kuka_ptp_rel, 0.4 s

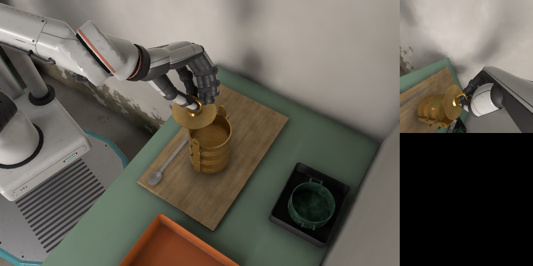R joints -28 -1 94 21 75 -131, 494 378 236, 45 22 -86, -45 89 0, 0, tips 22 58 176, 30 75 177, 6 74 178, -18 70 173, -39 73 155. Torso joints 309. Base. Camera 902 65 908, -42 33 -84, 65 76 -3

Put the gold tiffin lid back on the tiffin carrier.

PTP_REL {A1 1.51, A2 3.97, A3 -3.28, A4 0.13, A5 6.23, A6 -9.21}
